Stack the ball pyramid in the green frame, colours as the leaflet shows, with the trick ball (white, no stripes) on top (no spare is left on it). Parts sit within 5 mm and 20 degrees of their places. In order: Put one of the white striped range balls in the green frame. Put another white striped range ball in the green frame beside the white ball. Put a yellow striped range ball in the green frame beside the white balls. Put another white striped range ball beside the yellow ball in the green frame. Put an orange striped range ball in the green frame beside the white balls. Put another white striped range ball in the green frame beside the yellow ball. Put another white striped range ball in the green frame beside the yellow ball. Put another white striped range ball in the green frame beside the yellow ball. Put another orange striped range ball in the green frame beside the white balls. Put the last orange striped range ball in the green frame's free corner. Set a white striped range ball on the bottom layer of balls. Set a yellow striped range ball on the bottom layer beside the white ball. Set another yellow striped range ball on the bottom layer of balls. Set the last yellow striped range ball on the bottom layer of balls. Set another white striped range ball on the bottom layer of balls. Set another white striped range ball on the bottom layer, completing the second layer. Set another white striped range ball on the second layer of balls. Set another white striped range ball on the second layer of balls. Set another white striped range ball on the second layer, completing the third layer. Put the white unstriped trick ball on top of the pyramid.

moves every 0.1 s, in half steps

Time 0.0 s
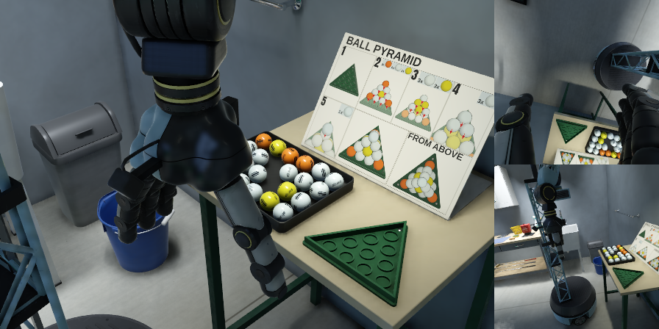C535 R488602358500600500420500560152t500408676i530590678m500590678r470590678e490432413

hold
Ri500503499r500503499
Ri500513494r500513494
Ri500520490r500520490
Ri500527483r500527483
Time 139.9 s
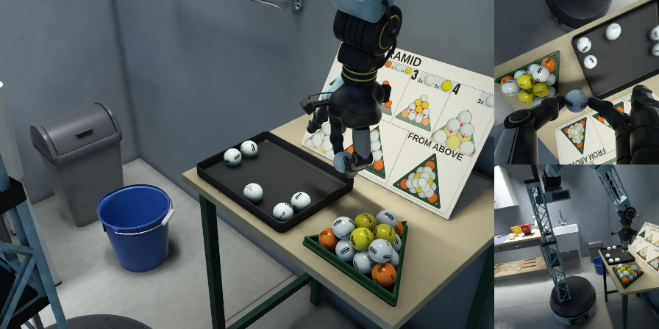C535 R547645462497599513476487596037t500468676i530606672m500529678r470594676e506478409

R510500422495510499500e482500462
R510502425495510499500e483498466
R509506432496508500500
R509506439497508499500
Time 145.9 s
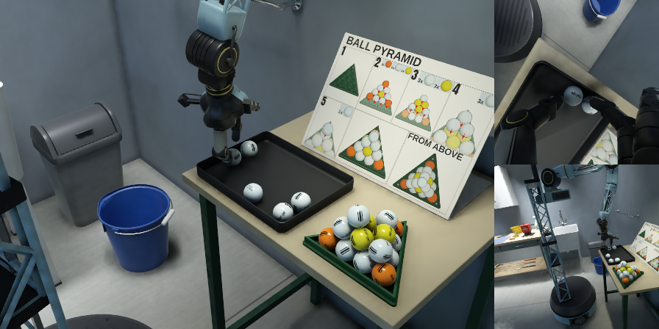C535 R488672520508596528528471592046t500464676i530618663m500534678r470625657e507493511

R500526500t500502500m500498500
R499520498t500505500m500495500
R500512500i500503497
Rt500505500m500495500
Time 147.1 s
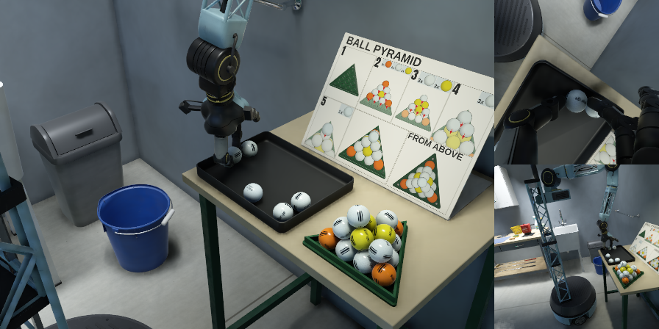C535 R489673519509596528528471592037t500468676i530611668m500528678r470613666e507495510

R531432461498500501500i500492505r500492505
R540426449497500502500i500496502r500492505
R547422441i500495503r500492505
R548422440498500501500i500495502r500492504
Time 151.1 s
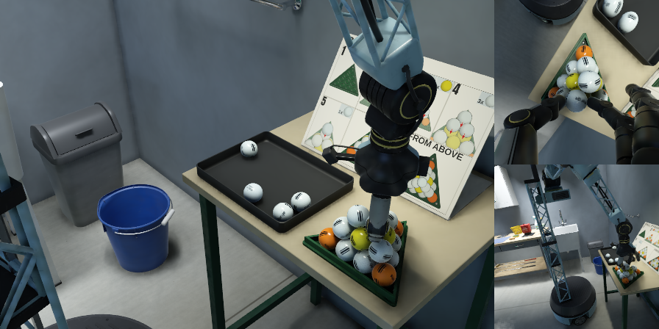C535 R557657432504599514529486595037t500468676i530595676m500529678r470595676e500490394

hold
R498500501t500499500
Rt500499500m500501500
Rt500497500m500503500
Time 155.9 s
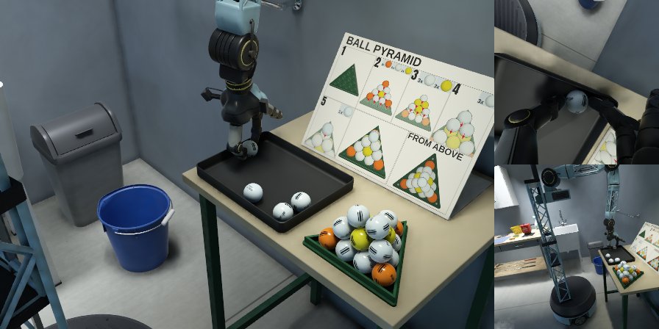C535 R498677529508598517544481587039t500468676i530624657m500531678r470621660e500494524

Rt500503499i500499501m500494498r500502498
Rt500506498i500495504m500489497r500499501
Rt500507498i500491507m500487497r500494504
R500496500i500492506m500488497r500493506
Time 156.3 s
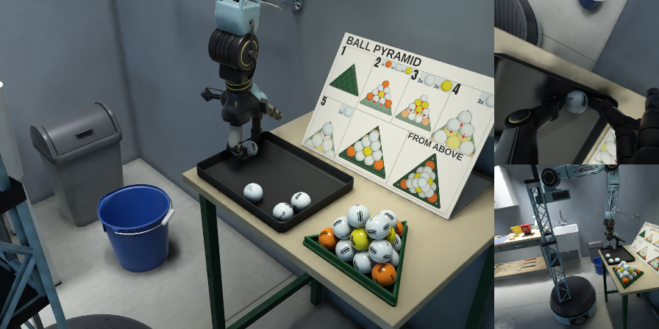C535 R498677529508598517544481587037t500469676i530619662m500529678r470618663e500494524

R502488496t500508498i500492506m500488497r500492506
R509468488500494500500i500492505r500492505
R518448476500490500500i500492505r500493505
R531432459498484501500i500492505r500494504
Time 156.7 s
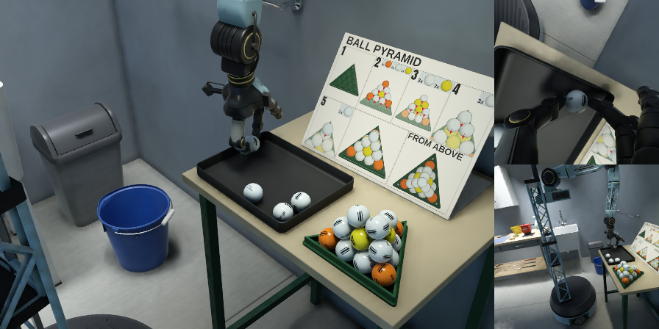C535 R500671527508598518541481589037t500469676i530609669m500529678r470608670e501487521

R540424442498478501500i500492505r500494503
R545422434498474501500i500492505r500498501
R549422432498474501500i500492504r500498501
R549428432498474501500r500496502
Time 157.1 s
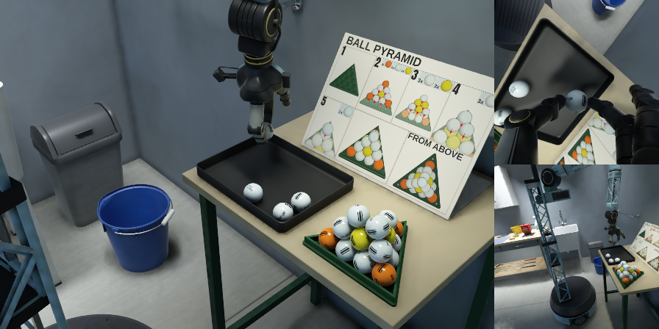C535 R509654514505598517524482595037t500469676i530599674m500529678r470604672e507471503

R547440433499474503500
R545462437499476503500i500497501
R545478442500476500500r500497501
R541492446500478500500
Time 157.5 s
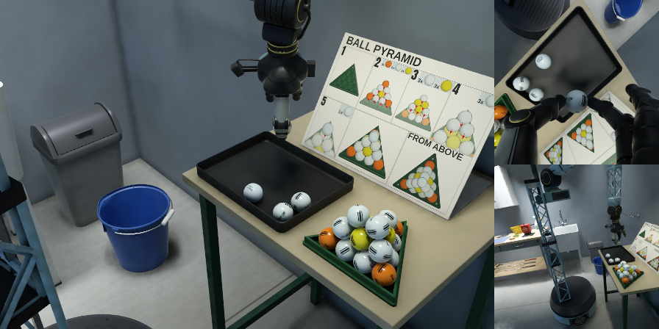C535 R519645500501599517506483598037t500469676i530595676m500529678r470599675e512462478

R538496450500480500500r500497501
R536500447500480500500r500497501
R539500443500480500500e502522356
R542500441501478502500e496528361
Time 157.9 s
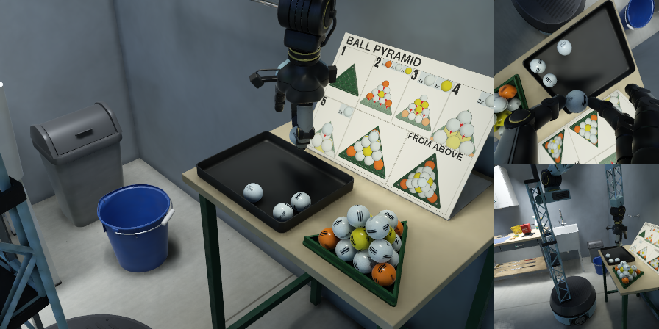C535 R527645489499599516490484598037t500469676i530594676m500529678r470595676e514465450

R546498439500476500500e489532370
R546500436500474500500e484538373
R549500432500474500500e479538385
R547500433500474500500e477542396
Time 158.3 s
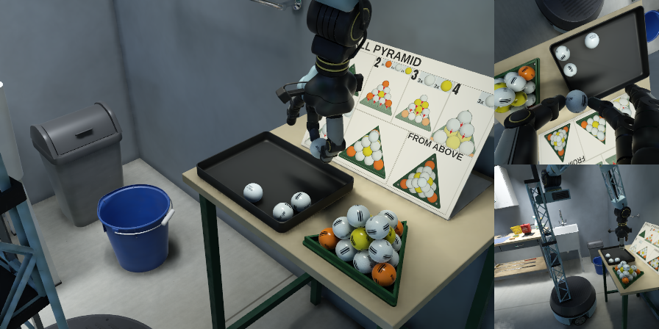C535 R537645475495599515472484595037t500469676i530594676m500529678r470595676e511472424

R546500436500474500500
R546500436499474498500
R548500435499474498500
R547502433499474498500
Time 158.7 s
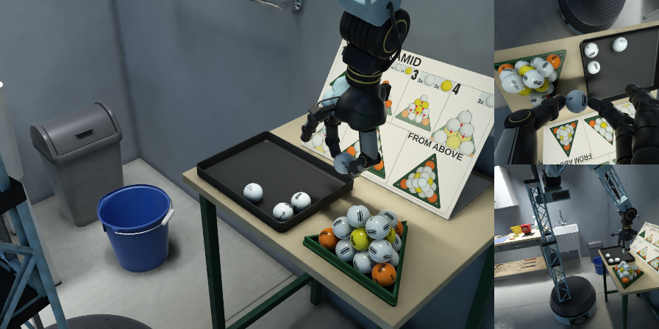C535 R547645461493599514454484587037t500469676i530594676m500529678r470595676e506480407

R547502433499474498500
R546502436499474498500
R543504443499476498500e486534469
R538506450499480498500e490536476
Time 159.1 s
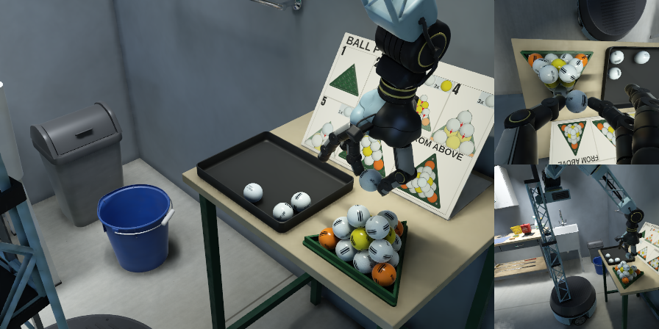C535 R557645448491599512438485577037t500469676i530594676m500529678r470595676e502488397

R526506464497488499500e496524489
R514504480497494499500
hold
R500500500
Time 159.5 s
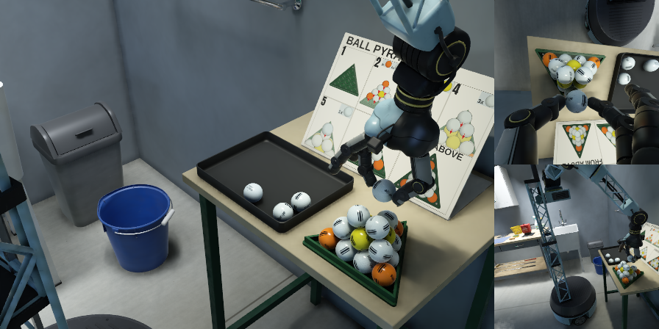C535 R561646442490599510433486573037t500469676i530594676m500529678r470595676e501492396

hold
R499500498500498500500
hold
hold
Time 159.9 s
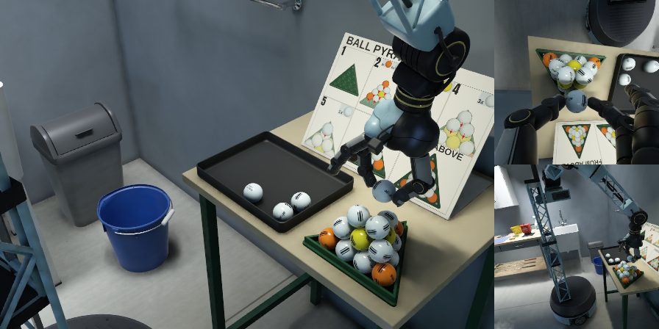C535 R561646442490599510432486572037t500469676i530594676m500529678r470595676e501492395

R501512502
R502528503
R499538503
R500538500
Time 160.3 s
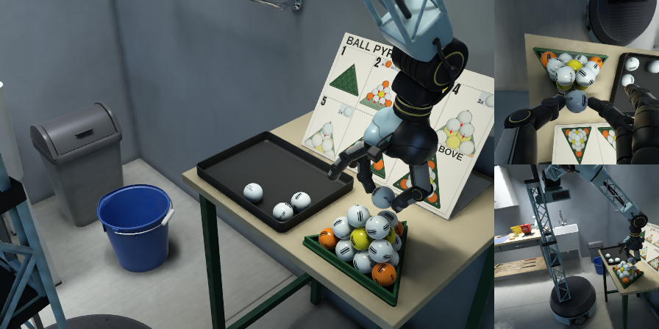C535 R561650443490599510432486572037t500469676i530594676m500529678r470595676e502496397

R496534498
R496528498t500506499m500491498
R499518498t500502499m500497499
R498512501t500499500m500501500
